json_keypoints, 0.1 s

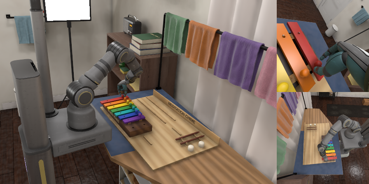R 419 282 93, 1 -6 -100, -35 93 -6, 14, tips 13 20 104, 13 58 106, 5 36 61. Base. Camera -250 -1035 838, 46 77 -44, 87 -49 4
{"arm": {"points": [418.3, 289.0, 213.1, 425.2, 265.6, 94.4, 413.2, 297.5, 92.3], "thumb": [13.1, 20.4, 104.4], "index": [13.0, 58.2, 105.7], "middle": [5.4, 36.2, 60.7]}, "base": [0.0, 0.0, 0.000]}

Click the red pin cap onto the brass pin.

{"arm": {"points": [419.5, 279.8, 227.8, 425.3, 263.9, 107.7, 413.1, 296.4, 107.8], "thumb": [13.3, 19.9, 104.4], "index": [13.0, 57.9, 105.7], "middle": [5.2, 36.2, 61.9]}, "base": [-0.1, 0.0, 0.000]}
